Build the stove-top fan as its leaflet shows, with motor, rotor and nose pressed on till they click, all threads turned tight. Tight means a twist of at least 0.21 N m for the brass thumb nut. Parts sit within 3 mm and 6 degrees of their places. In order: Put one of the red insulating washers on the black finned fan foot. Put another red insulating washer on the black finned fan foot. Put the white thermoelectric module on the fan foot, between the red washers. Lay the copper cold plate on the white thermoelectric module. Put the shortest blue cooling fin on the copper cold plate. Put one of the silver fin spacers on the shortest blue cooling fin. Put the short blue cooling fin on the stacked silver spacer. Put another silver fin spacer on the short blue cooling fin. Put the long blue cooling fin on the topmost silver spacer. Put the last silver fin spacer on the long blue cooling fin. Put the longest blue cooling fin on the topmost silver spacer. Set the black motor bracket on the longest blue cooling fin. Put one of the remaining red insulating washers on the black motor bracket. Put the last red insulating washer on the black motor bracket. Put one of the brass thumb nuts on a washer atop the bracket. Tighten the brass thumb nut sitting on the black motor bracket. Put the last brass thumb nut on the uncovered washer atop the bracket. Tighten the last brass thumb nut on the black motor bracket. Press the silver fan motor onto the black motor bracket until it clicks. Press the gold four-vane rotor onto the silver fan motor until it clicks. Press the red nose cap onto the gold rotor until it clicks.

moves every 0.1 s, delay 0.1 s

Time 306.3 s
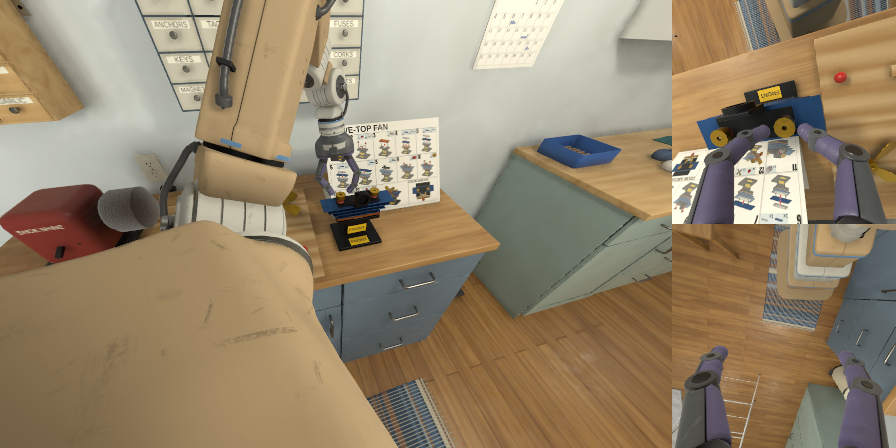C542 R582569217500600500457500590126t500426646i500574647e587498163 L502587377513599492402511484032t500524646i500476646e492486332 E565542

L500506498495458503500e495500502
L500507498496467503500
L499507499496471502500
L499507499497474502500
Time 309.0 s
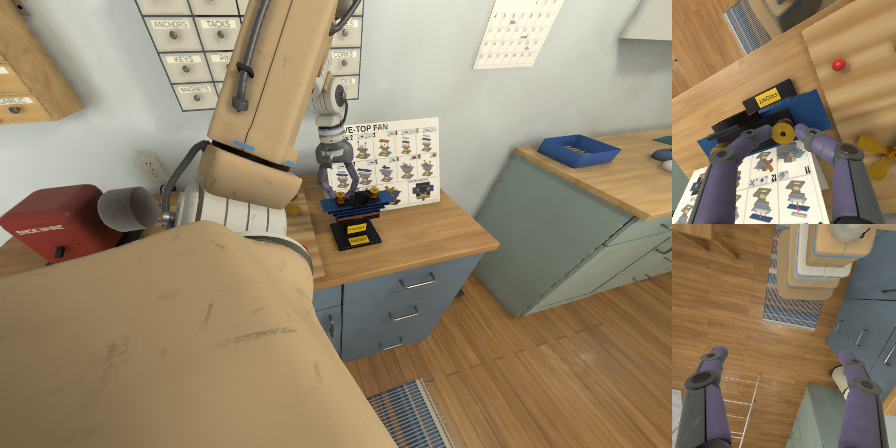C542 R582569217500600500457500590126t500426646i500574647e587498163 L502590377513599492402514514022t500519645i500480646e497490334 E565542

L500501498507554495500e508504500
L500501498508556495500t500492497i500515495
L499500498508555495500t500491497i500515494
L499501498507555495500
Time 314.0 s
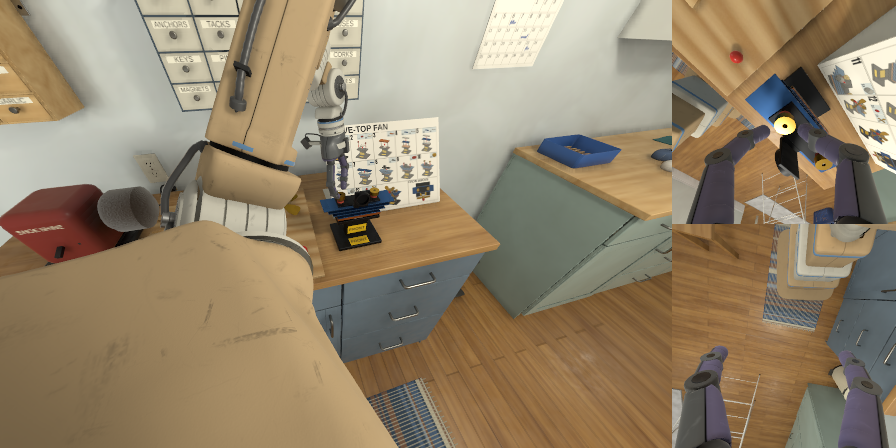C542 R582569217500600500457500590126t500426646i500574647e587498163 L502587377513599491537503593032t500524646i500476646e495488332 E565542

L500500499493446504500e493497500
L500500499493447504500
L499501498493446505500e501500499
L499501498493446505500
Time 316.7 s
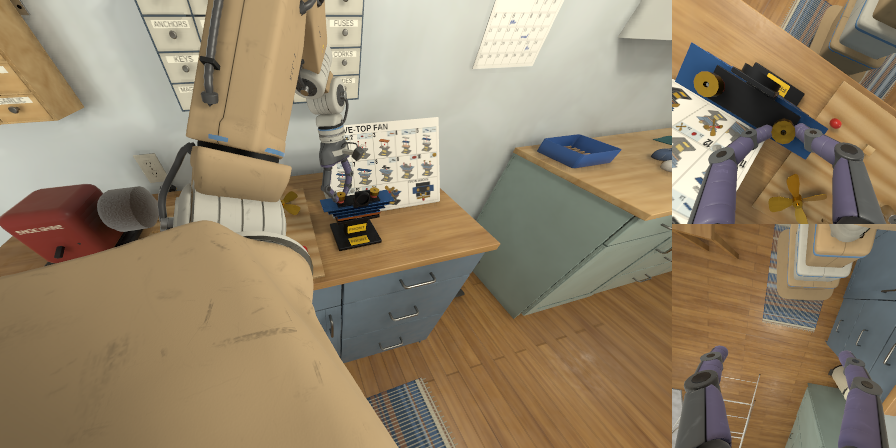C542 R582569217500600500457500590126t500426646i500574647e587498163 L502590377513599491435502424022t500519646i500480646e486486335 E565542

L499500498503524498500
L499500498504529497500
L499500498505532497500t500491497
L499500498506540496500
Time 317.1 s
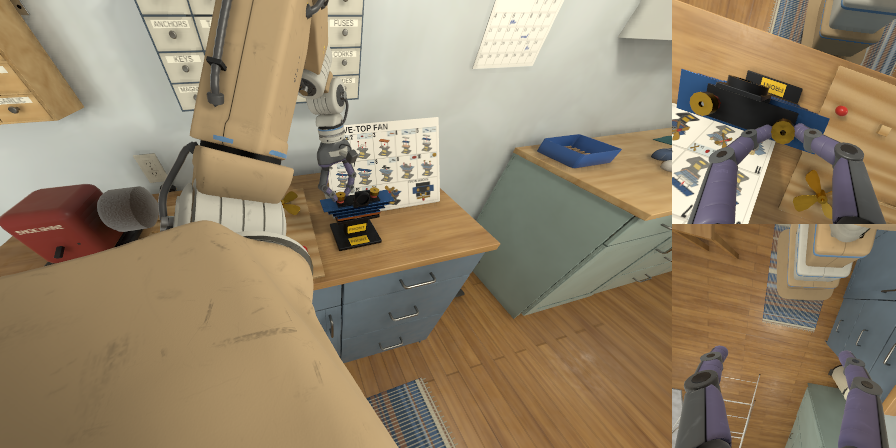C542 R582569217500600500457500590126t500426646i500574647e587498163 L502591377513599491416506446021t500518645i500480646e489487334 E565542

L499500498506548495500
L499500499507553495500
L500501499508554495500
L500501498508554495500
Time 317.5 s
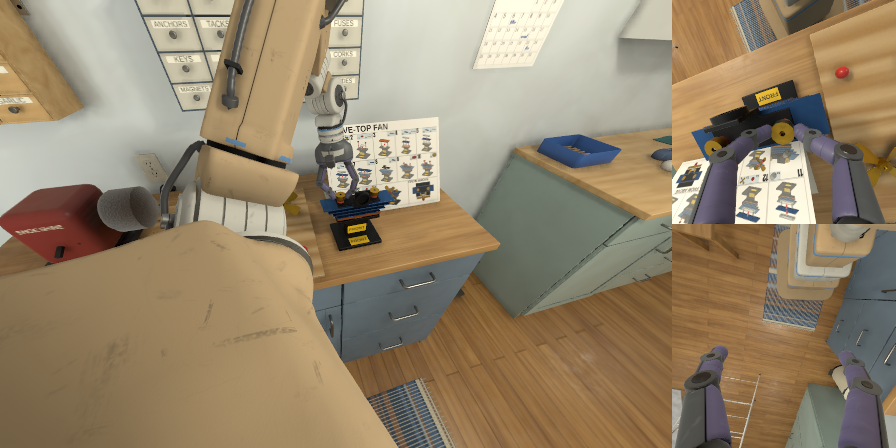C542 R582569217500600500457500590126t500426646i500574647e587498163 L502590377514599491402515512021t500518645i500480646e493488334 E565542

L500500498508555495500
L500500498507554495500
L500501498507555495500e508504501
L499501498507555495500
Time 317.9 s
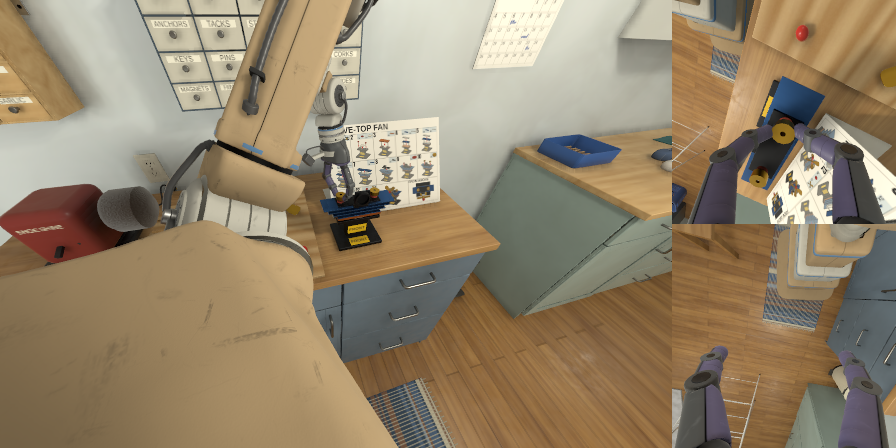C542 R582569217500600500457500590126t500426646i500574647e587498163 L502590377513599491443515581021t500519645i500481646e499491334 E565542

L499501498508556494500
L499501498508556495500
L499500498507554495500
L499500498507555495500
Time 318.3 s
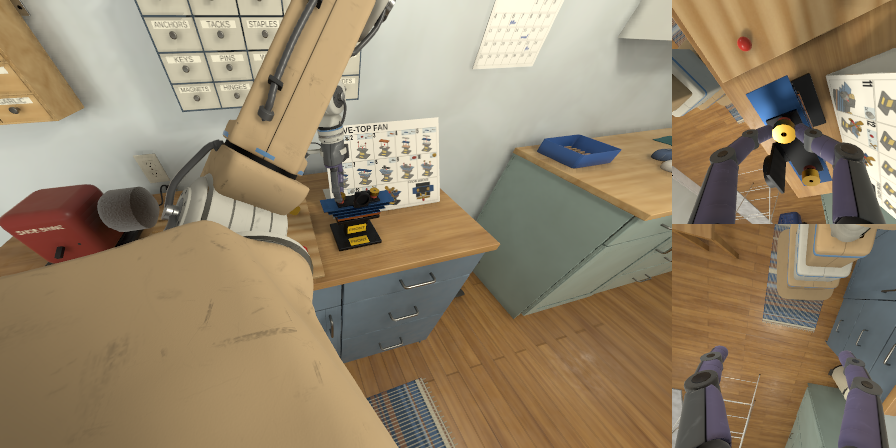C542 R582569217500600500457500590126t500426646i500574647e587498163 L502591377513599491522505597021t500519646i500482646e504494335 E565542

L499501498508555495500e507506501
L499501498508555494500t500488496i500513496
L500500498508554494500
L500501498508555495500
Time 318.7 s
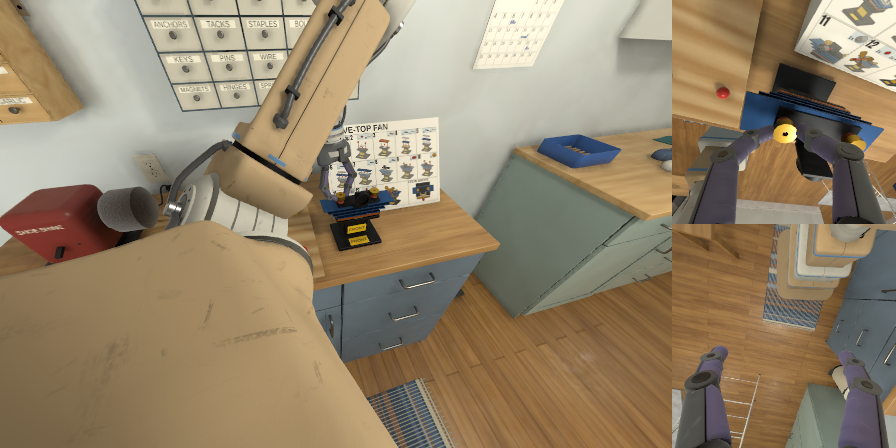C542 R582569217500600500457500590126t500426646i500574647e587498163 L502591377514599491587493550021t500520646i500483645e507497335 E565542

L500501498508555495500
L500501498508556494500e501502501
L499501498507554494500e496497500
L499501498507554495500
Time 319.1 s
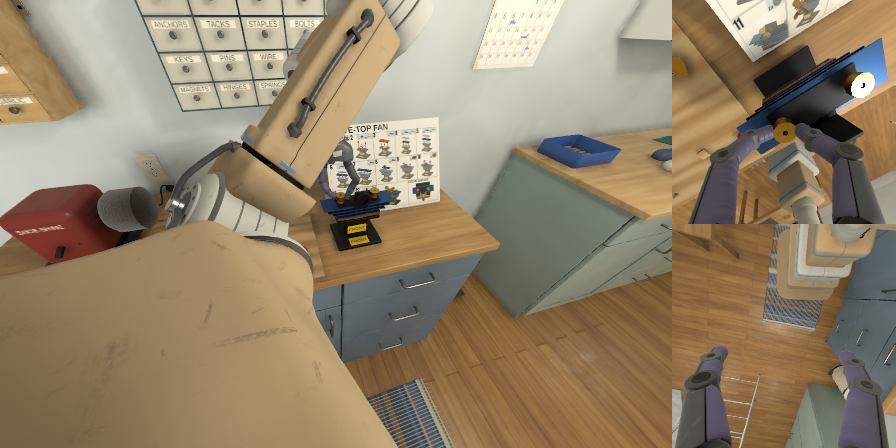C542 R582569217500600500457500590126t500426646i500574647e587498163 L502591377513599491596485478021t500520646i500483645e510500336 E565542

L499501498507554495500e499499500
L499501498507551495500
L499501497506548495500e498498500
L499501498505540496500e496496499
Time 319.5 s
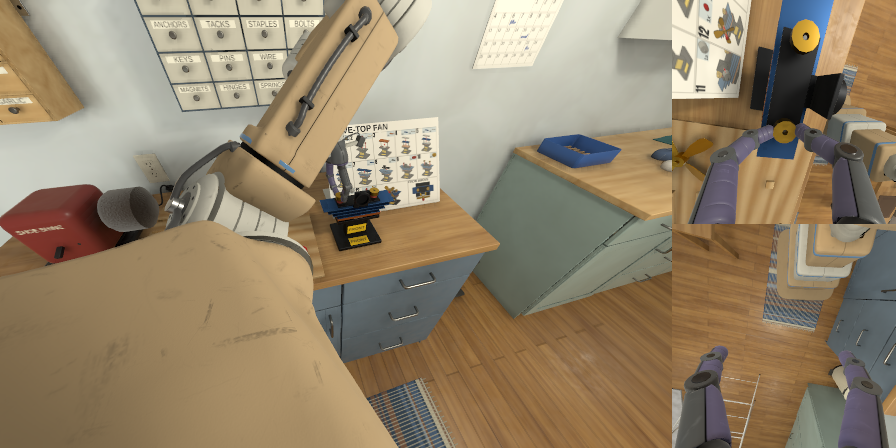C542 R582569217500600500457500590126t500426646i500574647e587498163 L502591377513599491549486414021t500520646i500482645e510501336 E565542

L499501498504532496500
L499501498504528497500
L499501498504527498500
L499501498502516499500
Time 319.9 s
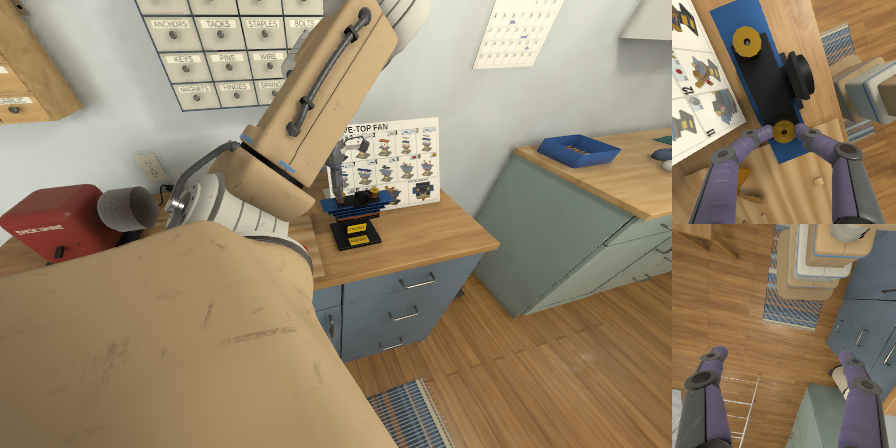C542 R582569217500600500457500590126t500426646i500574647e587498163 L502590377514599491488493401021t500519646i500482646e510501336 E565542

hold
L499501498500501500500
hold
hold
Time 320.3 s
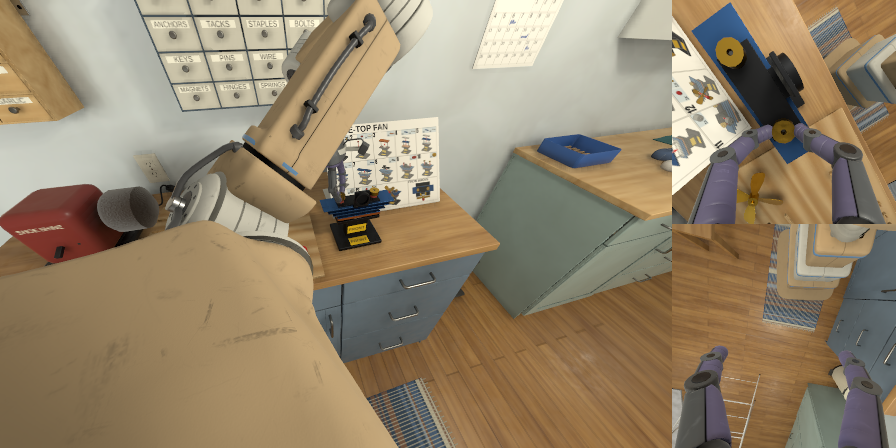C542 R582569217500600500457500590126t500426646i500574647e587498163 L502590377514599491474495404021t500518646i500481646e511501336 E565542

Lt500495498i500508498
L499500498t500501500i500501500
L499496498t500502500i500498500
L499493498500498500500t500504500i500496500
L499492499498487501500
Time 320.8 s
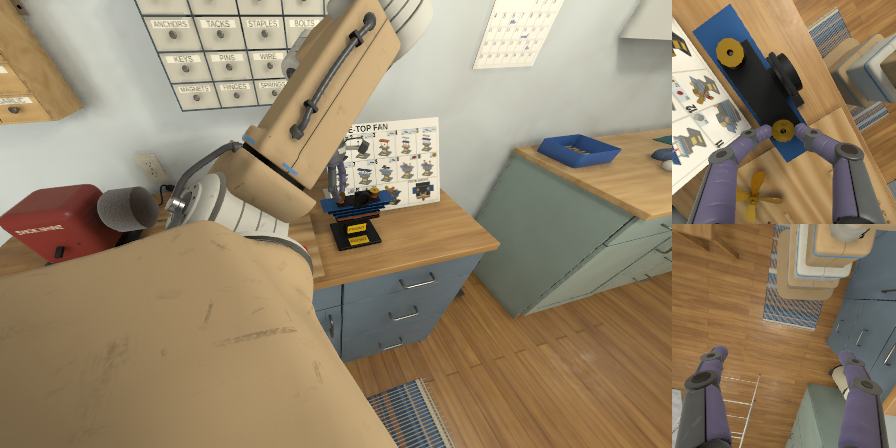C542 R582569217500600500457500590126t500426646i500574647e587498163 L502590377514599491474495404024t500520646i500479647e511501336 E565542

L500492498496475502500e491489496
L500495499496470502500t500502500e492489496
L499499499496468503500e494492497
L499501499495460504500
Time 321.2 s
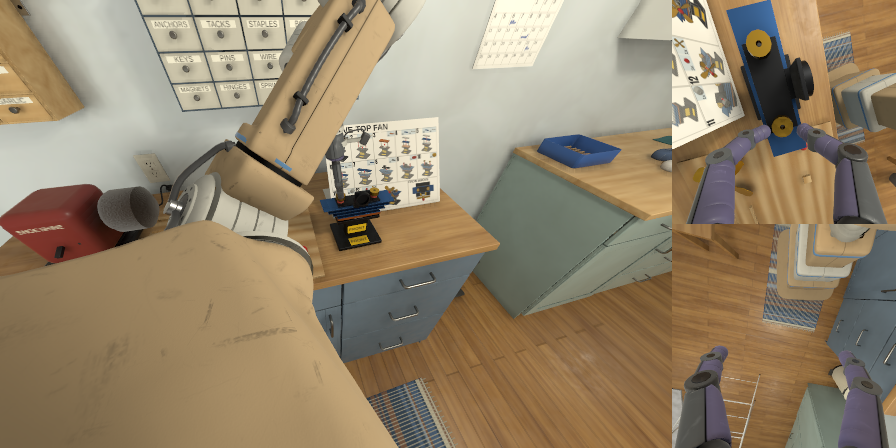C542 R582569217500600500457500590126t500426646i500574647e587498163 L502587377514599491510489401031t500524646i500476647e508498335 E565542

L500500498493451504500
L500500498493447505500
L499500498492445505500
L499500498492444505500e489490497
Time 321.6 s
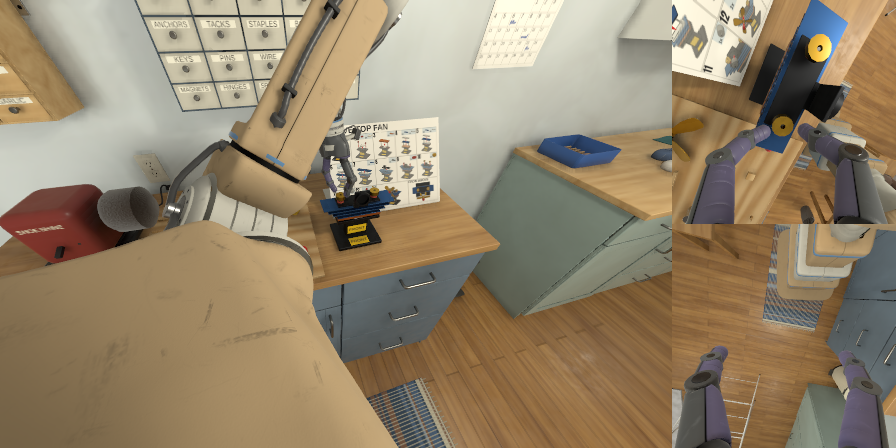C542 R582569217500600500457500590126t500426646i500574647e587498163 L502587377514599491575484435031t500524646i500476647e506495334 E565542

L500501498493445505500
L500501498493444505500
L499500499492445505500e488492497
L499500499492444505500
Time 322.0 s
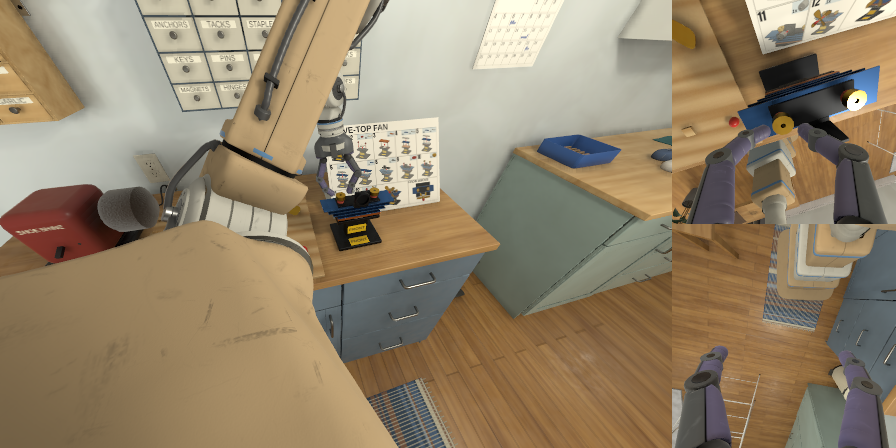C542 R582569217500600500457500590126t500426646i500574647e587498163 L502587377514599491598487514031t500524646i500476647e502492333 E565542

L500500499492445505500
L500500498492444506500
L499500498492445506500e488492498
L499500498492444505500
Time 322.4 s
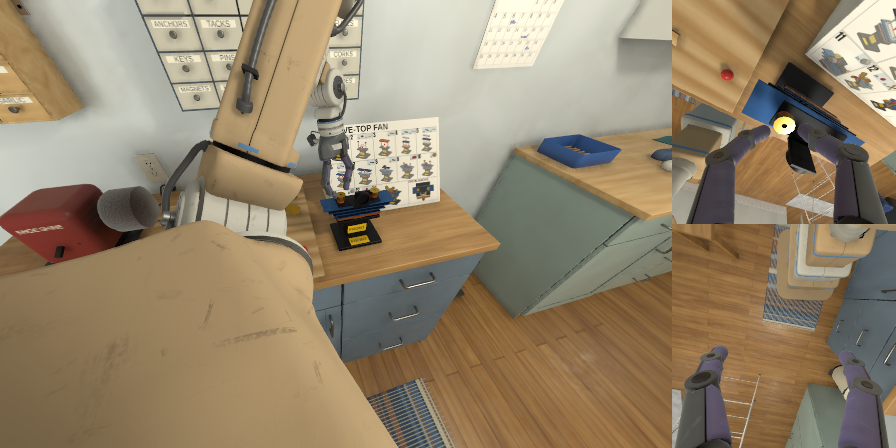C542 R582569217500600500457500590126t500426646i500574647e587498163 L502587377514599491556500583031t500524646i500476647e497489333 E565542

L499500499493445505500
L500501499493445506500
L500500498492444505500e494498499
L500500498492445505500
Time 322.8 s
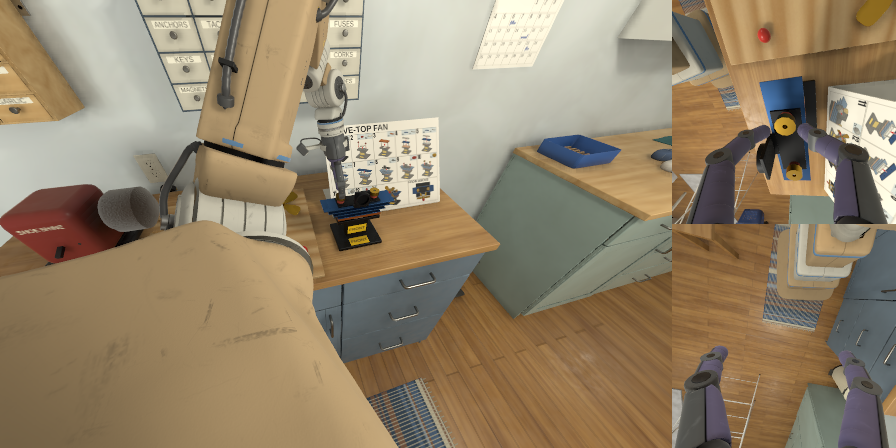C542 R582569217500600500457500590126t500426646i500574647e587498163 L502587377514599491476512596031t500524646i500476647e492487333 E565542

L499500499492444505500e499499500
L499500499492445505500e503500500
L499501499492444505500
L500501498492444505500e500500499
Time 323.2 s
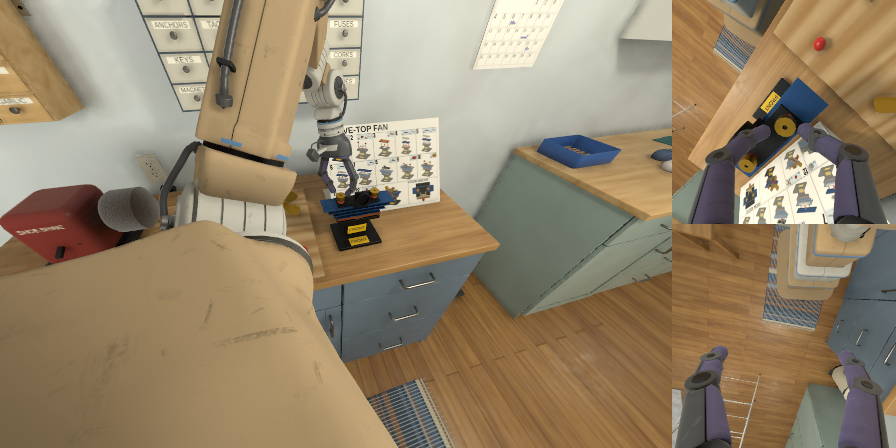C542 R582569217500600500457500590126t500426646i500574647e587498163 L502587377514599491412517544031t500524646i500476647e491487333 E565542

L499500498492446505500
L499502498493447505500e502501500
L499504499493451505500
L500506499494459504500
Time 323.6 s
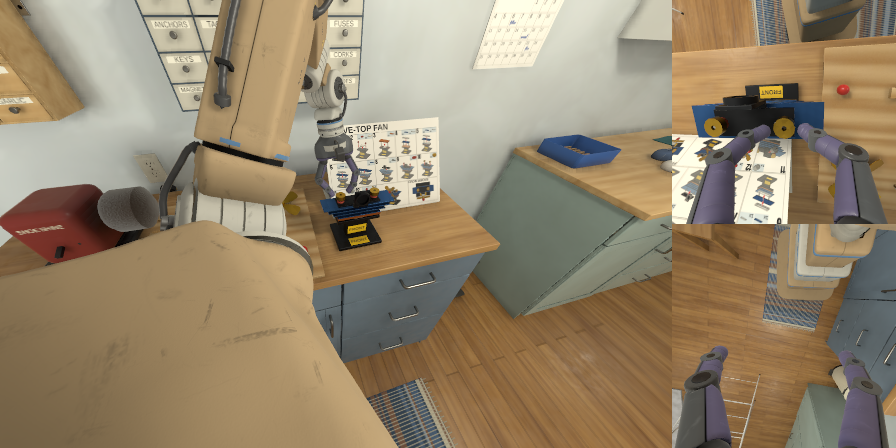C542 R582569217500600500457500590126t500426646i500574647e587498163 L502587377514599491404511474031t500524646i500476647e491486333 E565542

L500507499496467503500
L499507498496471502500
L499506498496473502500
L499504498498484502500
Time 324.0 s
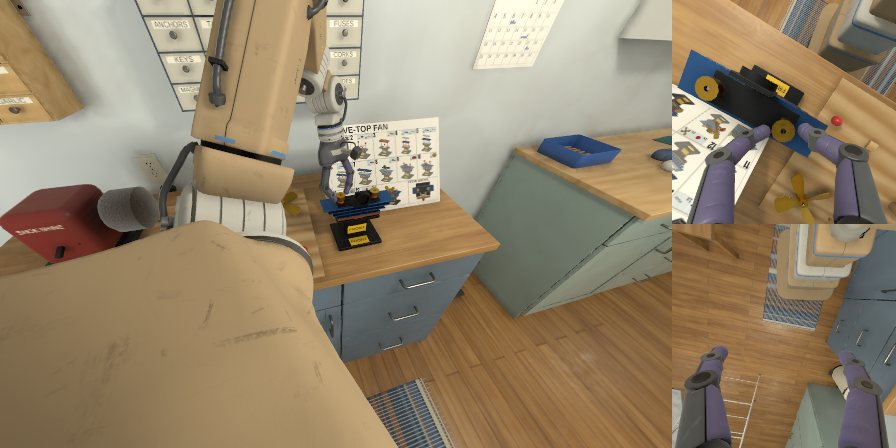C542 R582569217500600500457500590126t500426646i500574647e587498163 L502590377514599490435502424031t500524646i500476647e489487334 E565542

hold
hold
hold
Lt500495500i500505500
hold
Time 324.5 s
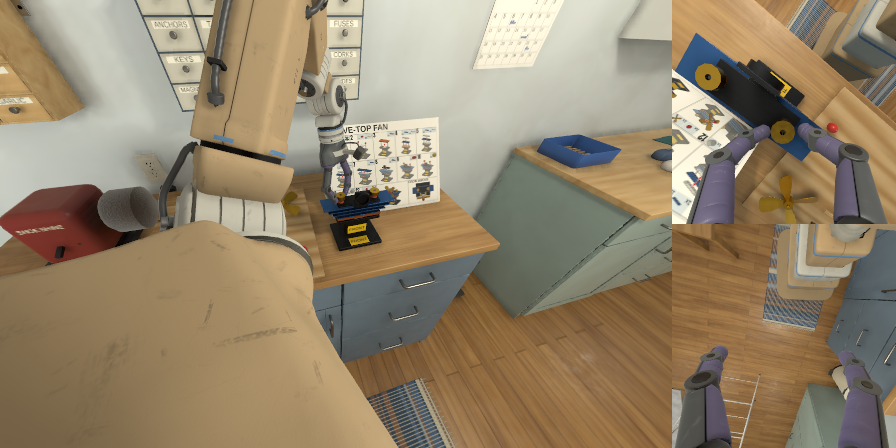C542 R582569217500600500457500590126t500426646i500574647e587498163 L502591377514599491442500418031t500524646i500476647e488487335 E565542

Lt500495500i500505500
Lt500498500i500500499
Lt500496499i500507498
Lt500493497i500513495
Lt500490496i500518494
hold
